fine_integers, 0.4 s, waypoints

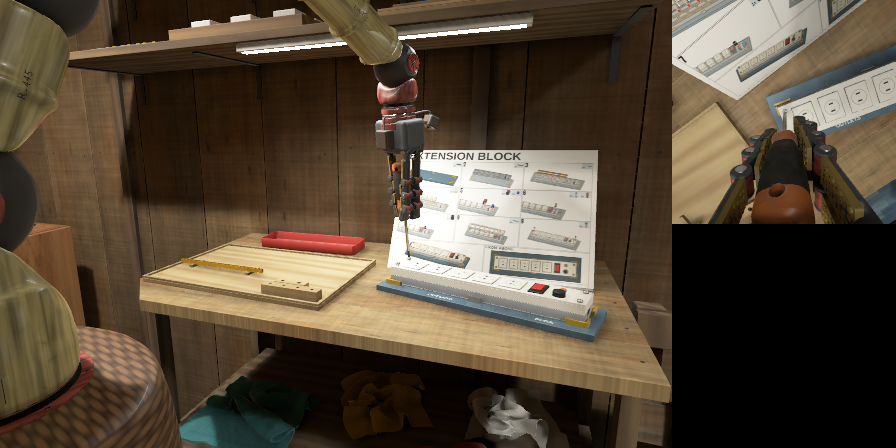R 729 -43 960, 11 -1 -99, -30 -95 -2, 27. Base. Camera -48 -530 1130, 74 64 -21, 65 -76 -2
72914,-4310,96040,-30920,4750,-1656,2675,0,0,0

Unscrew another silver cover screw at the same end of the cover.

73144,-4162,96435,-25988,16687,-1483,0,2,-5,0
